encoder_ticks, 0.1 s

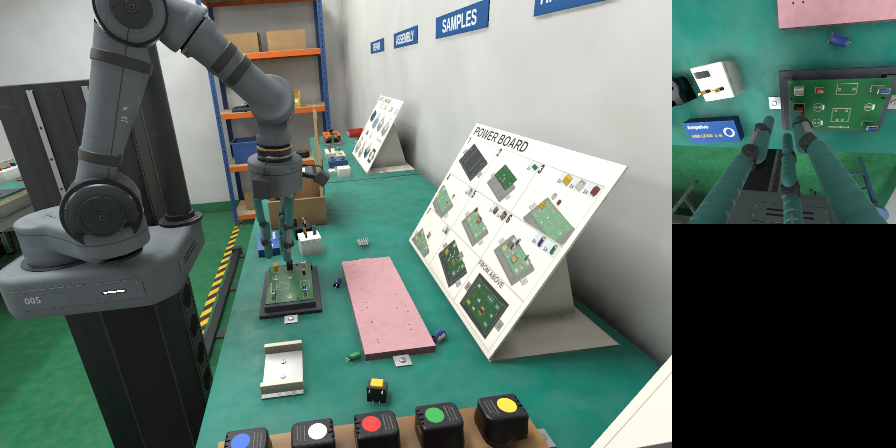R joints -54 -56 14 122 -4 55 139, 20 377 56, -11 -8 -99, 76 64 -13, 30. Torso joints 663. Base. Camera 775 440 396, -93 7 -36, 10 99 -7
1434,1409,2205,3434,1999,2672,3624,30,663,0,0,2048

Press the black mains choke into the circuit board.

1434,1416,2196,3419,1993,2706,3608,30,663,0,0,2048
